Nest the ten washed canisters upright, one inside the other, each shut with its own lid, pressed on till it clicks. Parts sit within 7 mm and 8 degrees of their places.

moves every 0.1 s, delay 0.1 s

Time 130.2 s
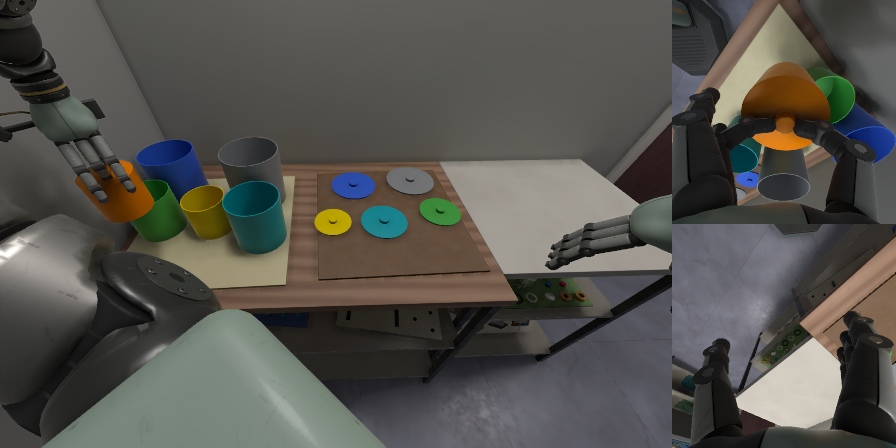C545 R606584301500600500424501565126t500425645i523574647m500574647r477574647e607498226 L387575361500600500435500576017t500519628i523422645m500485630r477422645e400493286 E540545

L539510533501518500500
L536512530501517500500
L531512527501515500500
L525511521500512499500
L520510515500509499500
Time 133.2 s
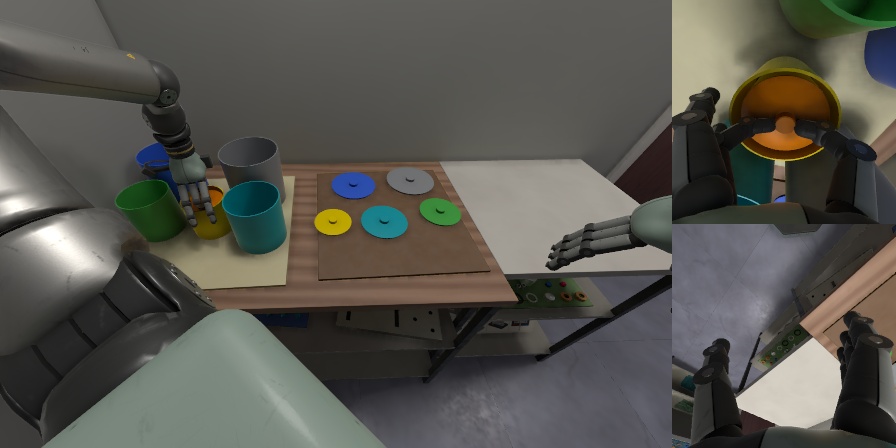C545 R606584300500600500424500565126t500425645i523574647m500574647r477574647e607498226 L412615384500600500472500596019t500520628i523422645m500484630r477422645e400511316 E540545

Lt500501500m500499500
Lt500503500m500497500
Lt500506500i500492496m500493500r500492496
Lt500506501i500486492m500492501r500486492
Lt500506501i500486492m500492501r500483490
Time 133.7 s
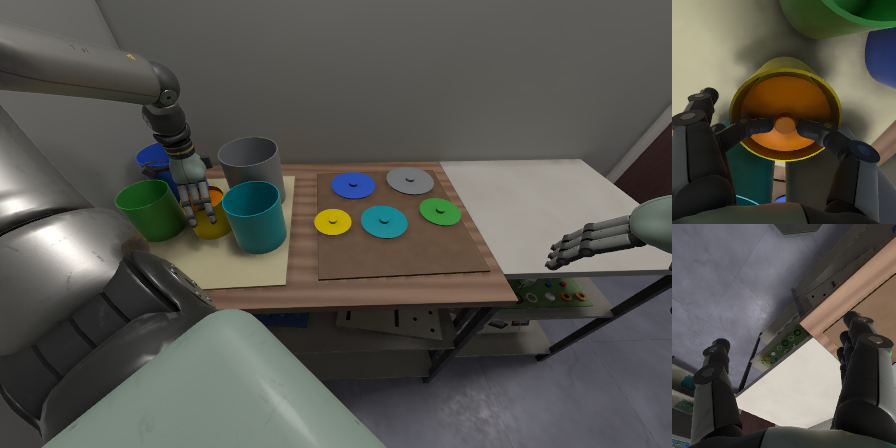C545 R606584301500600500424500565126t500425645i523574647m500574647r477574647e607498226 L412615384500600500472500596026t500523628i523419643m500480630r477418643e400511316 E540545

Li500487492m500494501r500487491
Li500490493r500489491
Lt500503502i500492494r500492494
L499499499t500505502i500493495m500494502
L500495499t500507502m500492501r500497498
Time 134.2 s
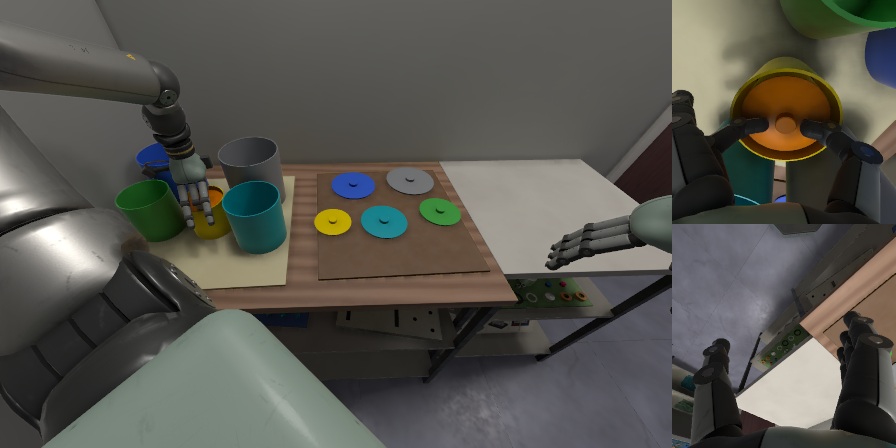C545 R606584301500600500424500565126t500425645i523574647m500574647r477574647e607498226 L412615384500600500472500596032t500526628i523401632m500476630r477399630e400511316 E540545

L500489499t500508502m500491502
L502479499t500507501i500499499m500493501
L506471499t500501500m500501500
L513464498t500497499m500504499
L520461498t500496499
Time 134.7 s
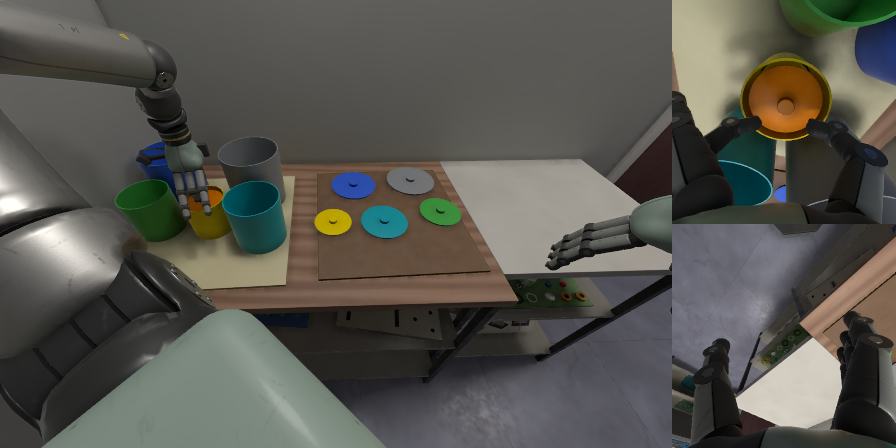C545 R606584300500600499424501565126t500425645i523574647m500574647r477574647e607498226 L414605384500600500472500596046t500533630i523398629m500469631r477397629e401507313 E540545

L528465499
L536472500t500498500
L542481500500500500500m500501500
L546487500t500499500
L549495500
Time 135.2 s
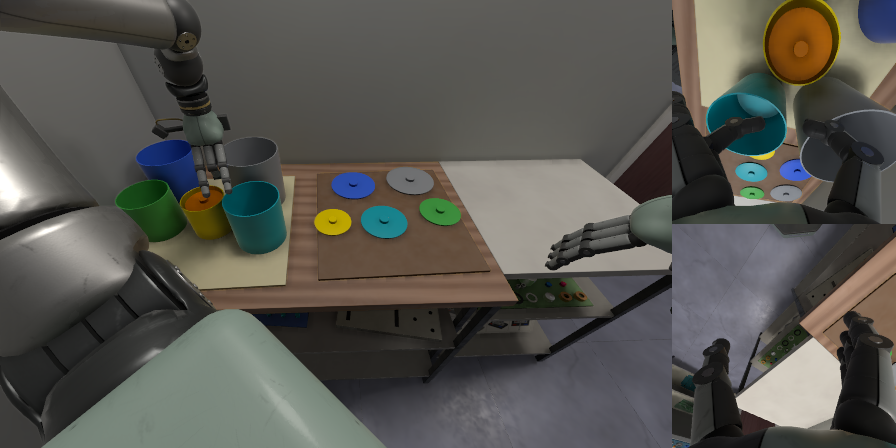C545 R606584301500600499424501565126t500425645i523574647m500574647r477574647e607498226 L432590385500600500472500596039t500529629i523397629m500473631r477397629e408499313 E540545

L551500500
L550506500e521499518
L548511500
L545517500
L543523500501500500500
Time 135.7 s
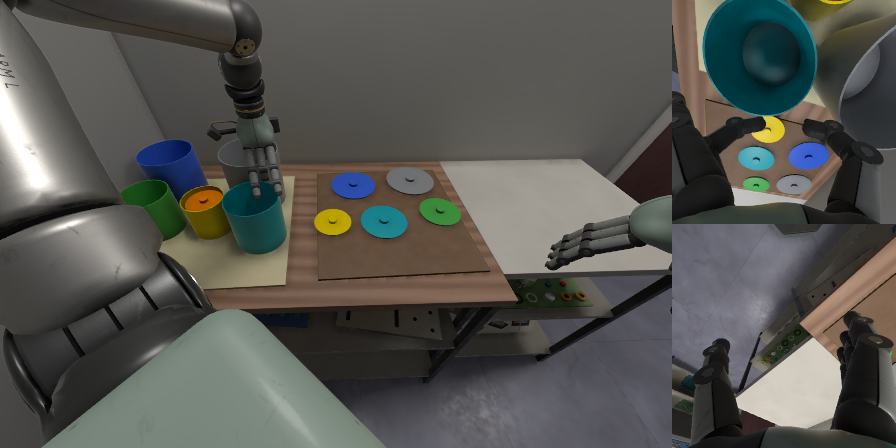C545 R606584300500600500424501565126t500425645i523574647m500574647r477574647e606498226 L459594385500600499472500596039t500529629i523397629m500473631r477397629e419498322 E540545

L540528499
L537531499
L537534500
L536534500
L536534500501500499500
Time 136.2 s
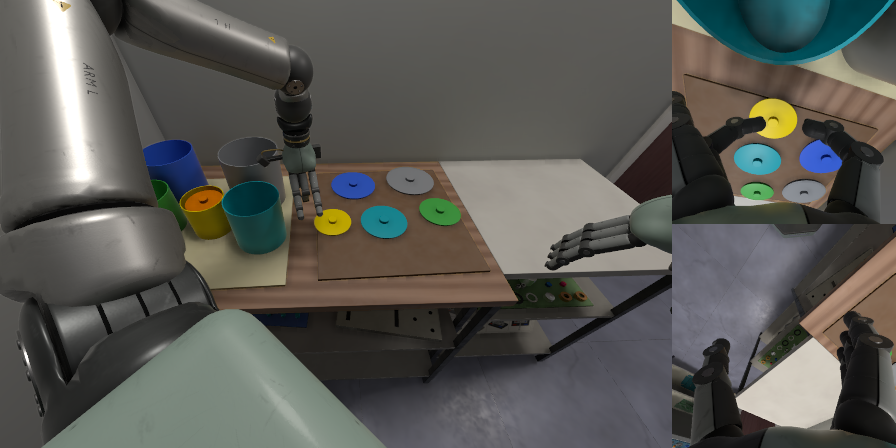C545 R606584300500600500424501565126t500425645i523574647m500574647r477574647e606498226 L481611386499600500472500596039t500529629i523397629m500473631r477397629e432504335 E540545

L534532500
L528527499
L523522499e517520515
L515514499e510517511
L508508499e508509506
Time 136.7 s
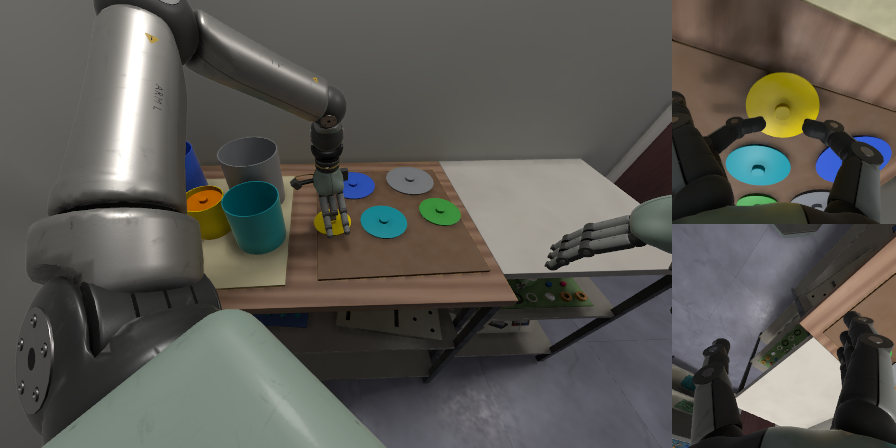C545 R605584300500600500424500565126t500425645i523574647m500574647r477574647e606498226 L497627386500600500472500596039t500529629i523397629m500473631r477397629e445513344 E540545

L504502499e506504503
hold
hold
L500499499
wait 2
L501502499
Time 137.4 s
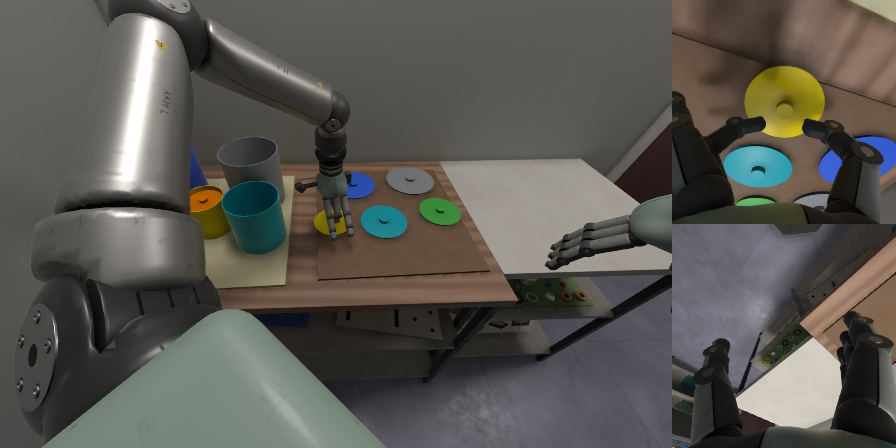C545 R605584300500600500424500565126t500425645i523574647m500574647r477574647e606498226 L499629386500600500472500596039t500529629i523397629m500473631r477397629e447515346 E540545

L501506499
L501511499
L502515499t500498500m500502500
L502515499t500495500m500505500
L500513498
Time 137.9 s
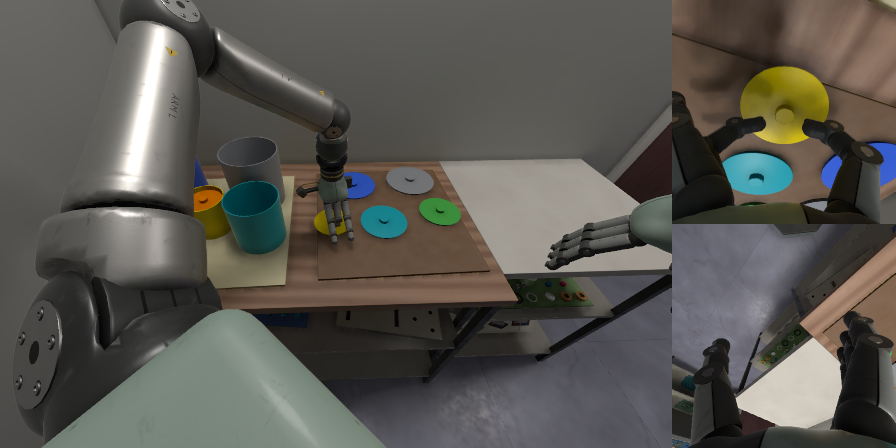C545 R605584300500600500424500565126t500425645i523574647m500574647r477574647e606498226 L499634386500600500472500596038t500529629i523397629m500473630r477397629e449517347 E540545

L500509498t500496500m500505500
L500505498t500497500m500505500
hold
Lt500497500m500504501
Lt500497500m500504501
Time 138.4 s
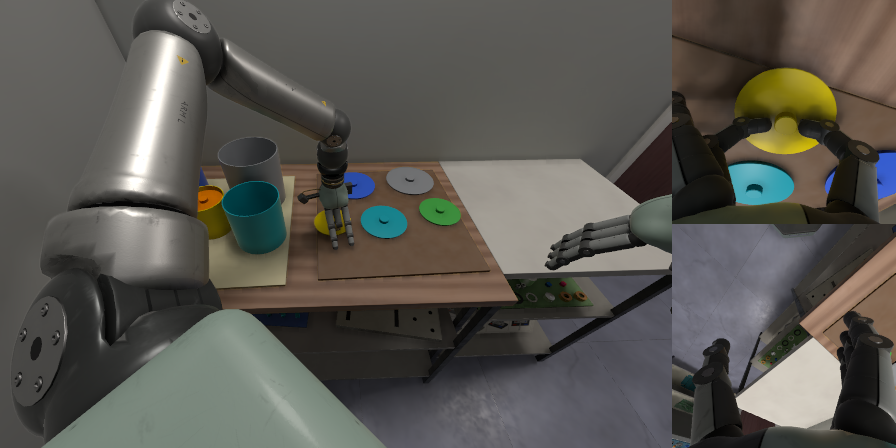C545 R605584300500600500424500565126t500425645i523574647m500574647r477574647e606498226 L499638386500600501472499596027t500524629i523397629m500480630r477397629e450520349 E540545

Lt500497500m500504501
Lt500496500m500504501
L499502499t500501500m500501500
Lt500495498i500503503m500508496r500502501
Lt500490495i500506505m500517491r500504504
Lt500486493i500506505m500522487r500506505
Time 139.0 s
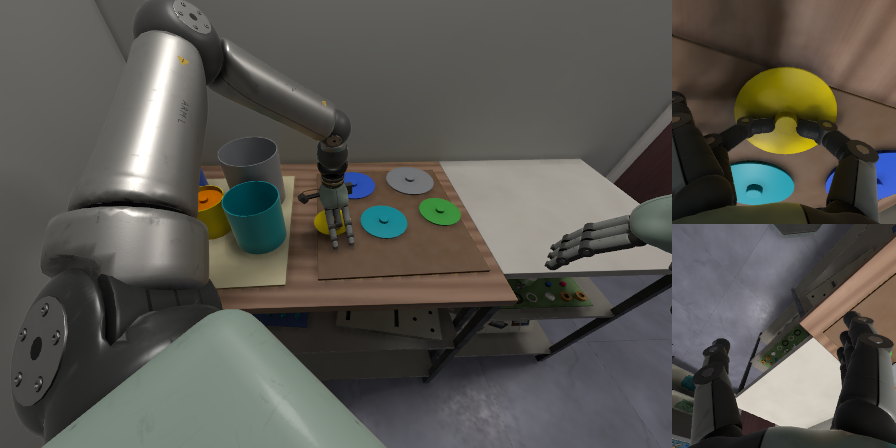C545 R606584301500600500424500565126t500425645i523574647m500574647r477574647e606498226 L500638386500600501472499596020t500522628i523398630m500484629r477399631e450520349 E540545

Li500506505m500521488r500506505
Lt500486494i500506505m500522488r500506505
Li500506505r500506505
Lt500486493i500507505r500507505
hold
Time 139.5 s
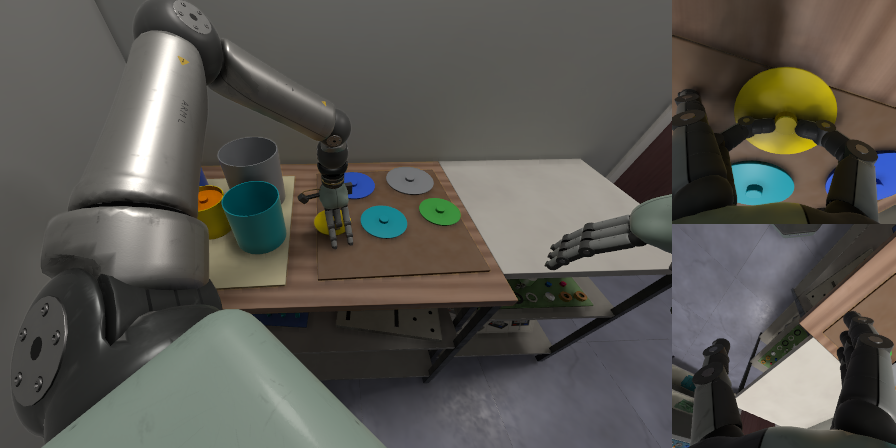C545 R605584300500600500424500565126t500425645i523574647m500574647r477574647e606498226 L500638386500600501472500596019t500521628i523407637m500484629r477407637e450520349 E540545

hold
L498495499
L497488498i500503502m500522487r500503502
L494478498
L491469497i500502501m500522486r500503501
L487460497
